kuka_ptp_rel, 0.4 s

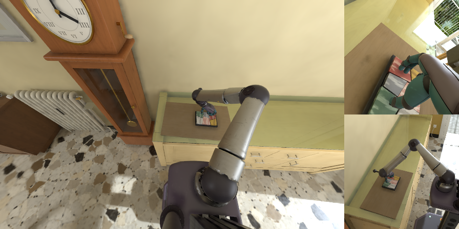R joints 27 69 45 85 95 -80 -37, 579 -98 64, 0 0 -100, -7 -100 0, 66, tips 15 5 124, 24 86 125, 6 86 125, -10 41 59, -22 40 53. Torso joints 848. Base. Camera 16 157 821, 58 3 -82, 5 -100 0

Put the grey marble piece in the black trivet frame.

PTP_REL {A1 6.62, A2 -9.67, A3 4.36, A4 13.01, A5 -1.87, A6 2.81, A7 -4.74}
GRIP(67.6)
SET_thumb({thumb_x 0.0, thumb_y 2.9, thumb_z 0.2})
SET_ring({ring_x 0.1, ring_y -0.6, ring_z 5.1})
SET_little({little_x -0.3, little_y -0.2, little_z 2.6})
SET_torso({t1 -0.9})
